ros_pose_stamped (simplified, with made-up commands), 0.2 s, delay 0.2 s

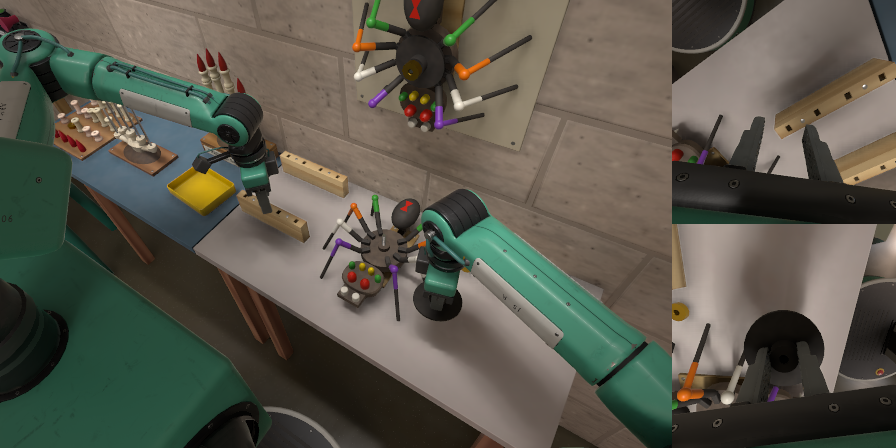R 490 -217 137, 0 0 -100, -97 -25 0, 27. L 492 189 170, 2 0 -100, 68 73 1, 40. Base. Camera 103 -323 801, 50 41 -76, 56 -82 -8
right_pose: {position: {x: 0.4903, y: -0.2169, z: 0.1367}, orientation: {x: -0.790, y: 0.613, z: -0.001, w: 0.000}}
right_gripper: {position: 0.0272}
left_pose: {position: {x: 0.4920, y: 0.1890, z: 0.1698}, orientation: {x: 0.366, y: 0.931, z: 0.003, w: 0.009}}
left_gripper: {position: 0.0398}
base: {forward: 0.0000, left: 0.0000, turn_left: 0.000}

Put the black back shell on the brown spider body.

right_pose: {position: {x: 0.5442, y: -0.1166, z: 0.1643}, orientation: {x: -0.790, y: 0.613, z: 0.000, w: 0.002}}
right_gripper: {position: 0.0000}
left_pose: {position: {x: 0.4912, y: 0.2012, z: 0.1702}, orientation: {x: 0.365, y: 0.931, z: 0.004, w: 0.007}}
base: {forward: 0.0000, left: 0.0001, turn_left: 0.001}
